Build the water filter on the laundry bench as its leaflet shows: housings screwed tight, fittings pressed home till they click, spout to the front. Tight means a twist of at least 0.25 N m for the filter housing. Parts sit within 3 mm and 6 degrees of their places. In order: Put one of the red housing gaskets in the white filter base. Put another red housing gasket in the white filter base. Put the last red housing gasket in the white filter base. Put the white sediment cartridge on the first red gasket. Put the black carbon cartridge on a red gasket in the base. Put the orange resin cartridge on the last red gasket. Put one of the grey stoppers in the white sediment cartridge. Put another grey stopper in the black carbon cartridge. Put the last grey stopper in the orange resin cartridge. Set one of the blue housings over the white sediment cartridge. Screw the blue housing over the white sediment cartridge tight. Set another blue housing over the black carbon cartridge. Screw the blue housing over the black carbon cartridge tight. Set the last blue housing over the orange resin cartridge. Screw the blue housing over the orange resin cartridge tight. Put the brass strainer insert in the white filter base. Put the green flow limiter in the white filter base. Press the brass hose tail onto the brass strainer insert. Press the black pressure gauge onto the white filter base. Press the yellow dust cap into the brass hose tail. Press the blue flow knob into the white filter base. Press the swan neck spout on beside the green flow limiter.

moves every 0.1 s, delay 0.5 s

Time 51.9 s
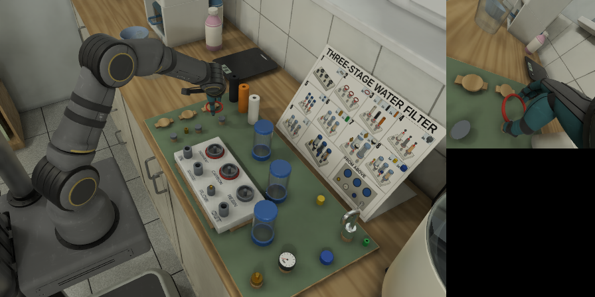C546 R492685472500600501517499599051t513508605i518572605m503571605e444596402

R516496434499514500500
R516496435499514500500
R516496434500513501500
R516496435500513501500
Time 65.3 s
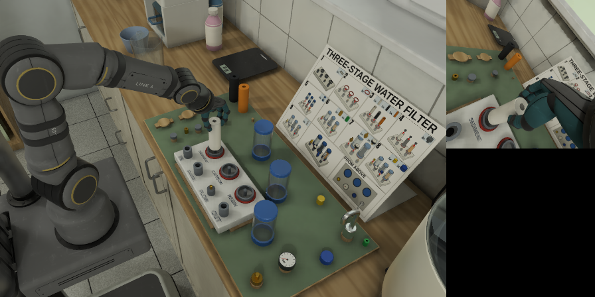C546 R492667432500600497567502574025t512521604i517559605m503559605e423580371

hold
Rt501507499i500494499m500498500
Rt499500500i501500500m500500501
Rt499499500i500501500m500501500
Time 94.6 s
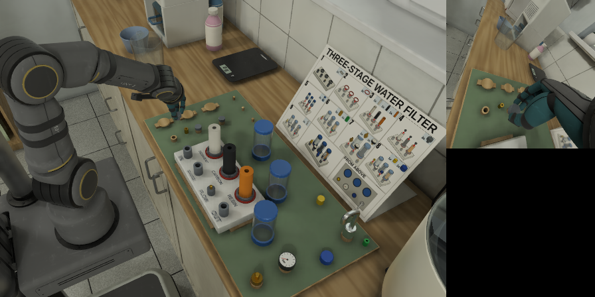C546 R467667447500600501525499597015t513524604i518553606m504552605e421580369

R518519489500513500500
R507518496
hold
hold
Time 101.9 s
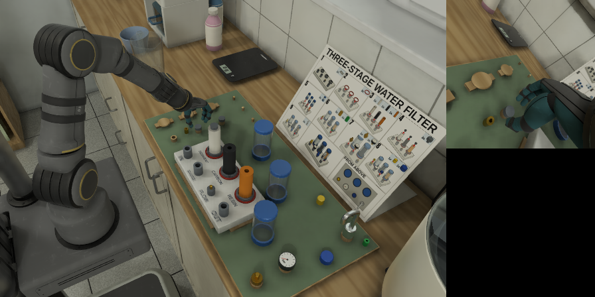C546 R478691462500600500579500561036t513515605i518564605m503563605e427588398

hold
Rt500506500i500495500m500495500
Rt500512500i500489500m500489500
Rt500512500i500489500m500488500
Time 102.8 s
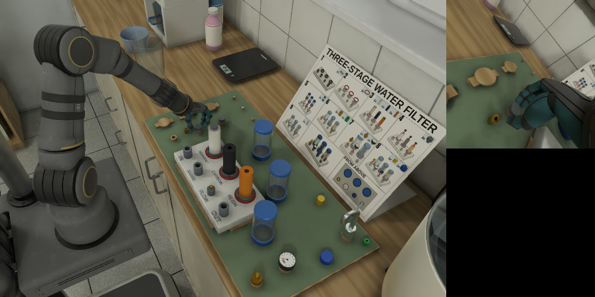C546 R478694462500600500579500561022t513522605i518557605m503557605e425590402

R501494499i500491498m500496499
R501484499t501511497
R502468497i500490497
R503454494
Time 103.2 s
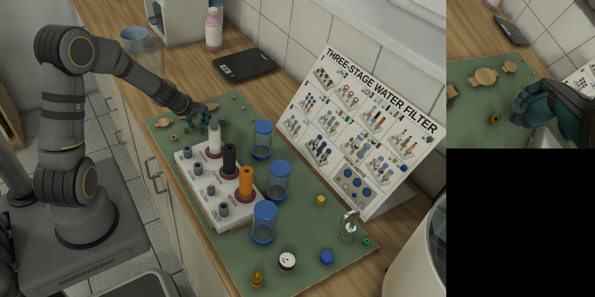C546 R478694462500600500579500561016t513526604i518555605m503554605e425590402

R505445489
R509443481
R513446473
R517452464
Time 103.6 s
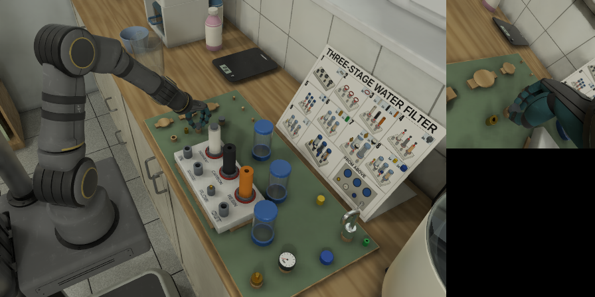C546 R478692462500600500579500561015t513526604i518555605m503553605e426589400

R520460457
R523468451
R526476447
R527480445
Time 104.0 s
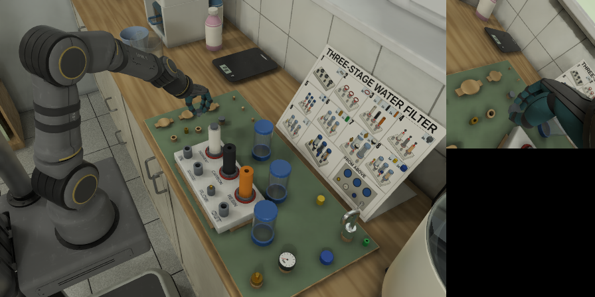C546 R480673458500600500580500561015t512526604i518554605m503553605e427583386

R528484444
R528484444
R526492446
R523504452
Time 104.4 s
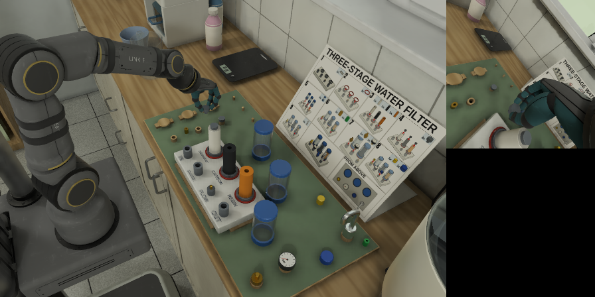C546 R487660443500600500579500561015t512526604i518554605m503553605e421581373

R518516463
R512523478
R506520490
R502513497
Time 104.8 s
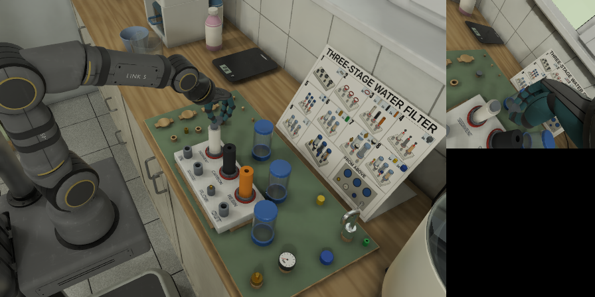C546 R497654424500600501579500561015t512526604i518554605m503553605e417580365

hold
hold
hold
R501500501
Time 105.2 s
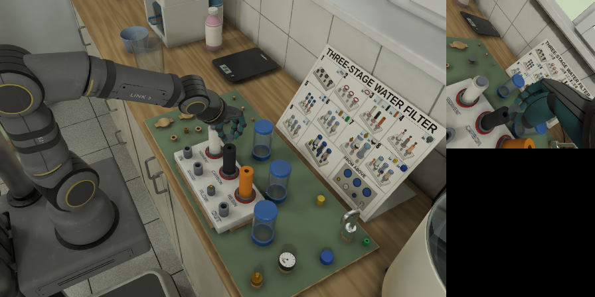C546 R502659413500600500579500561015t512526604i518554605m503553605e418580364

R501501502
R501505501
R501510501
R501512500
R500511500
R500508500
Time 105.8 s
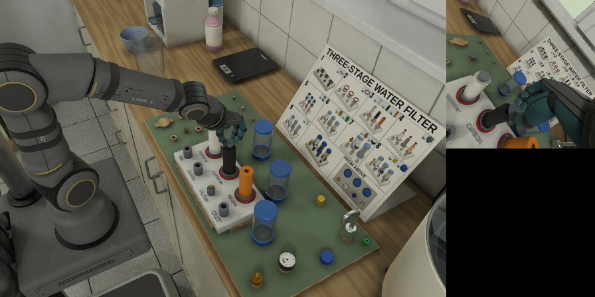C546 R502661412500600500579500561015t512526604i518554605m503553605e419580365

hold
hold
hold
Rt502509498i499494498
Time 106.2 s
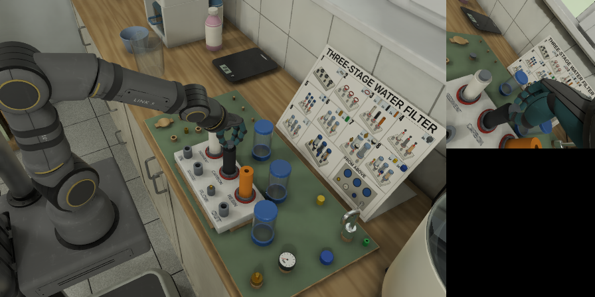C546 R503664413500600500579500561015t512526604i518554605m503553605e421580366

Rt501503499i500498499m500499499
Rt500499500i500501500m500501500
Rt500499500i500501500m500502500
Rt500498500i500502500m500502500
Rt500498500i500503500m500503500
Rt500494500i500506500m500506500
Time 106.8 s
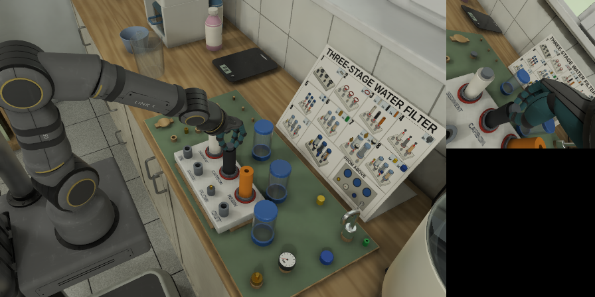C546 R502666413500600500579500561015t512525604i518554605m503553605e421580366

Rt500492500i500507500m500508500
hold
Rt501496500
Ri499501500
hold
R501498500t500499500
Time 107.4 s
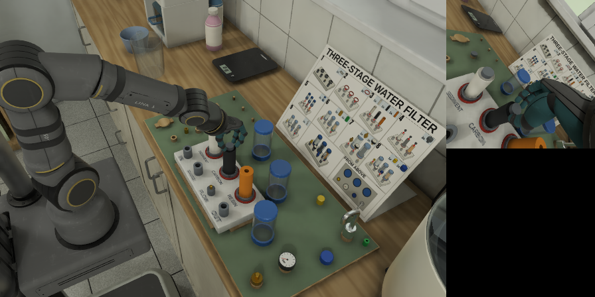C546 R502666413500600500579500561025t512521604i518560605m503558605e421580367

R501488500
R500478503
R499471514
R498472529
R498485544
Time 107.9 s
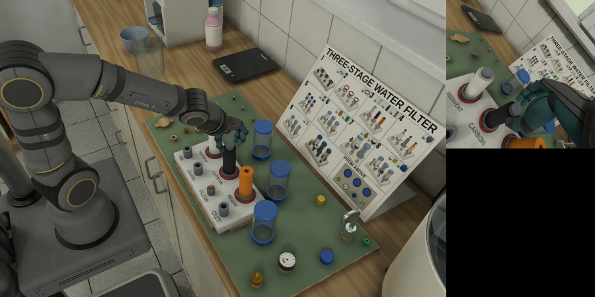C546 R502666413500600500579500561035t513516604i518564605m503563605e421580367

R497502554
R496514560
R495519562
R495519562
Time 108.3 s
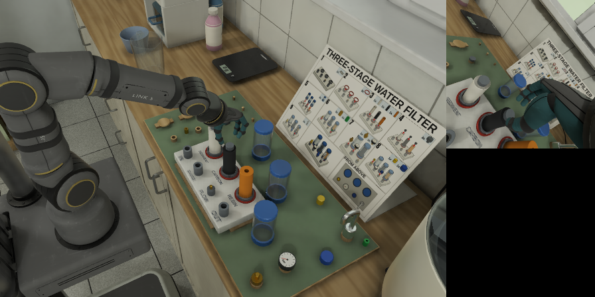C546 R502659415500600500579500561036t513515604i517564605m503563605e419580365

R495520561
R496521560
R496523558
R497528552
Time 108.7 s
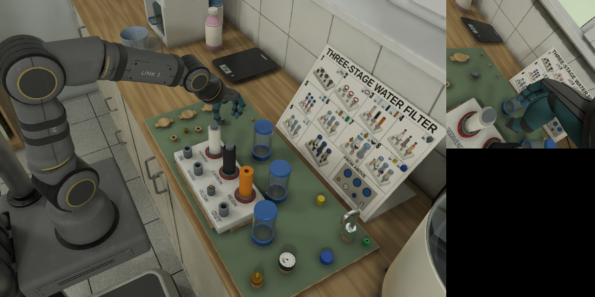C546 R501659433500600499579500561036t513515604i517564605m503563605e423581371

R497534544e508520543
R498541533
R499543523
R500539512
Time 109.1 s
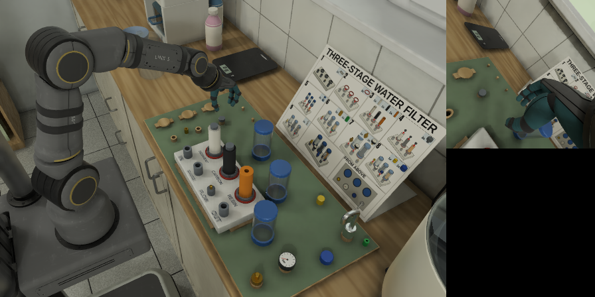C546 R499666454500600499579501561036t513515604i517564605m503563605e430584384

R500531505
R501519500
hold
hold
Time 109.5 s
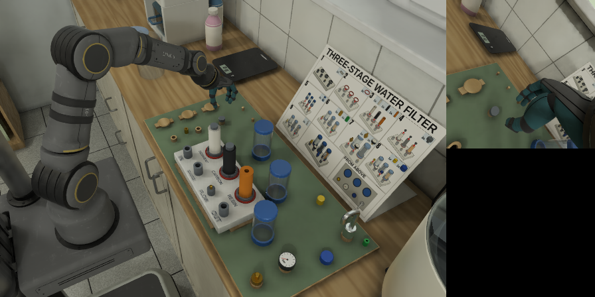C546 R497678469500600499579501561036t513515604i517564605m503563605e434590399

hold
hold
R500506500
R499513500
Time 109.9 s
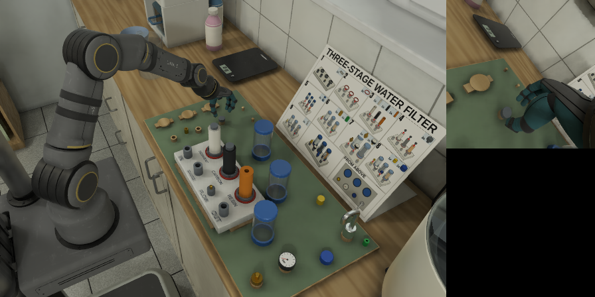C546 R497688472500600500579500561036t513515604i517564605m503563605e435595406

R499518500
R500517500
R501511499
R501505499
hold
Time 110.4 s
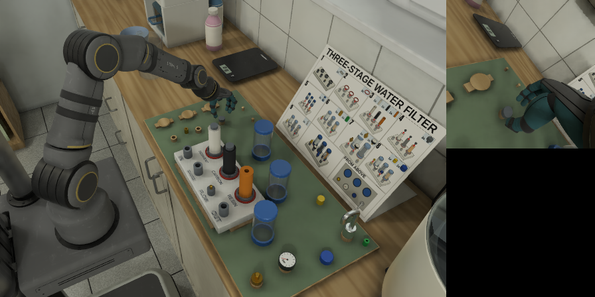C546 R497689472500600500579500561036t513515604i517564605m503563605e435596407

hold
Rt500503500i500498500m501498500
Rt500508500i500493500m501492500
Rt500512500i500489500m500489500
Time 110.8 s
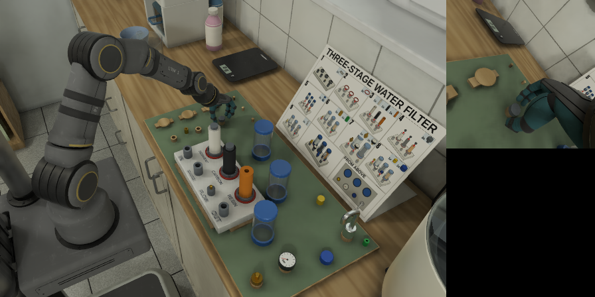C546 R497695472500600500579500561036t513515604i517564605m503563605e436598409

Rt500511500i500489500m500489500
Rt500502500i500499500m500501500
Rt501505498i500498499m500500499
Rt501510497i500495498m500499499
Rt501512496i500492498m500496499
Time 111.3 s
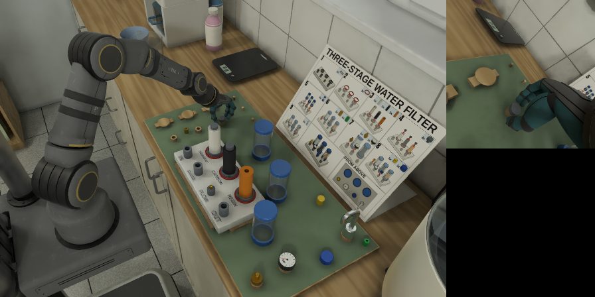C546 R497695472500600500579500561028t513519604i517560605m504559605e436598410

R500498499t501509497
R500487499t501508498
R501473499
R502456495t501509498
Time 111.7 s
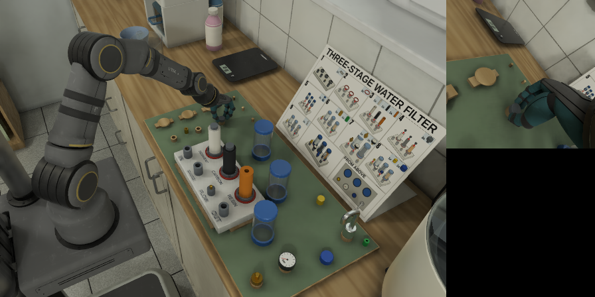C546 R497695472500600500579500561018t513525604i518556605m503555604e436598409

R503445488t501510497i499492498m500497499
R504441477
R506444466t501512497m500496499
R509453454i500491498
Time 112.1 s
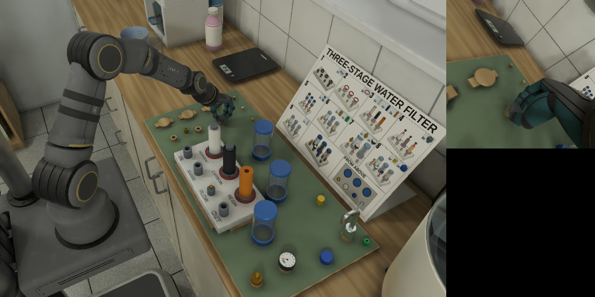C546 R497693472500600500579500561016t513526604i518555605m503554605e436598409

R511463445i500491497
R512475438
R513484435
R513490433
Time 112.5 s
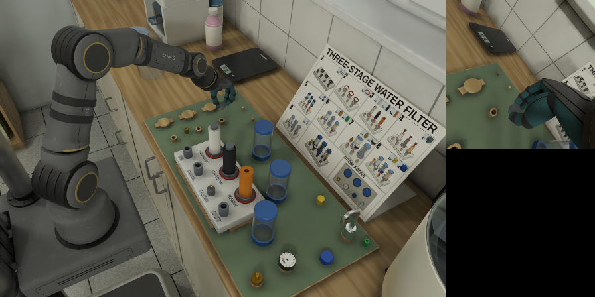C546 R498675467500600500579500561015t513526604i517555605m503553604e434590400

R513492432
R513493432
R513493432
R514493432
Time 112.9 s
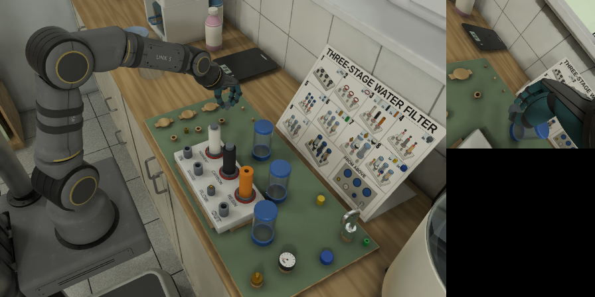C546 R502663449500600500579499561015t512526604i518554605m503553605e430583384

R514494432
R513494434
R512497438
R509505454
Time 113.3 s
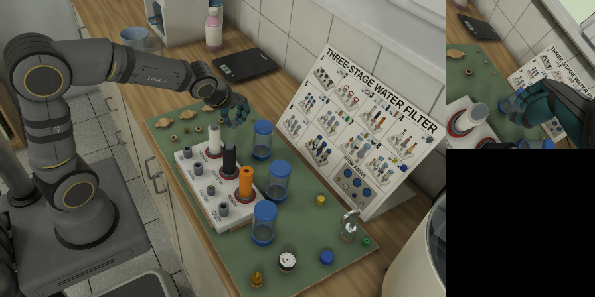C546 R506660426500600500579500561015t512526604i518554605m503553605e425581373

R507513471
R504513487
R502508495
hold
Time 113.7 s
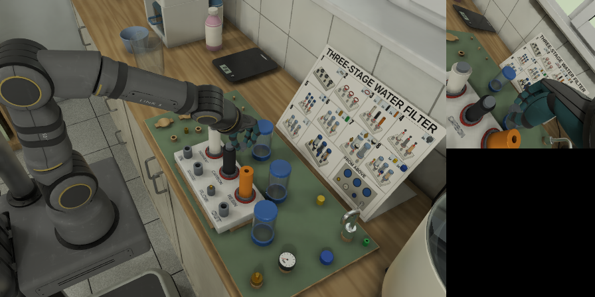C546 R511658403500600501579500561015t512526604i518554605m503553605e422580368

hold
hold
hold
Rt503512496i499492498
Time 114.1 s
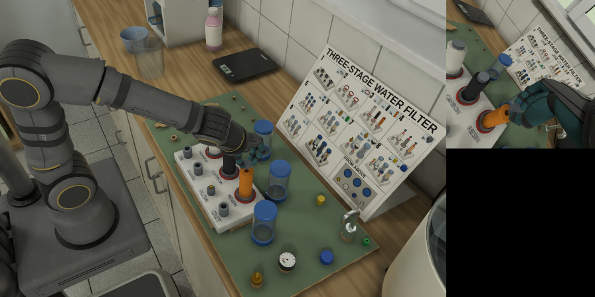C546 R513661393500600500579500561015t512526604i518554605m503553605e423580367

hold
R501500501
hold
hold
R500501501
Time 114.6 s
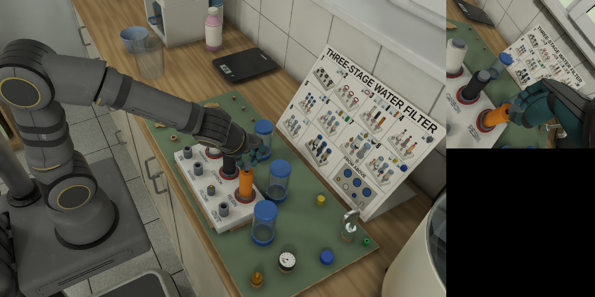C546 R513661393500600500579500561015t512526604i518554605m503553605e424580367

R500502501t500511496
R500506501
R500509500
R500511500
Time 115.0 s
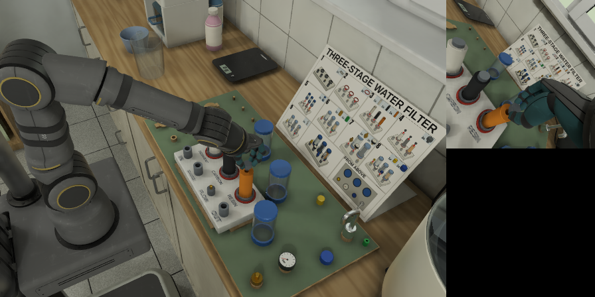C546 R513661393500600500579500561015t514526604i517555605m503553605e424580368

R500511500
R501508500
hold
hold
hold
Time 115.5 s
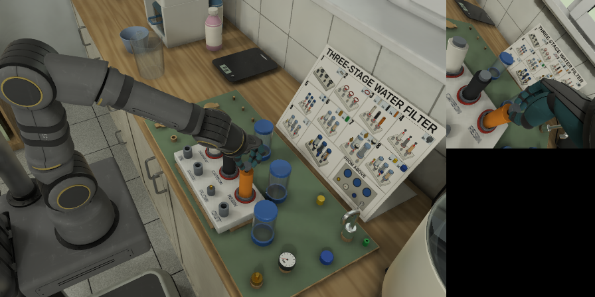C546 R513663393500600500579500561015t513526604i517554605m503553605e424581368

Rt500509498i500494498
Rt500503499i500498499m500499499
Rt500499500i500501500m500501500
Rt500499500i500502500m500502500
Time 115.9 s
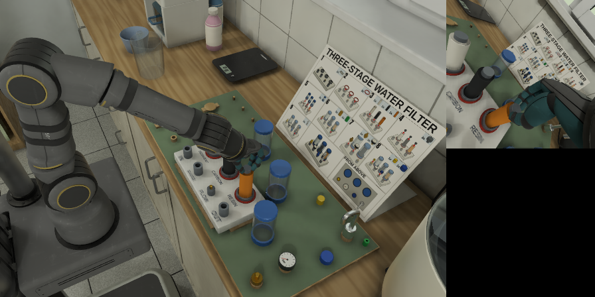C546 R513666393500600500579500561015t513526604i517554605m503553605e426581369

Rt500499500i500502500m500502500
Rt500498500i500503500m500503500
Rt500494500i500505500m500507500
Rt500488500i500510500m500512500
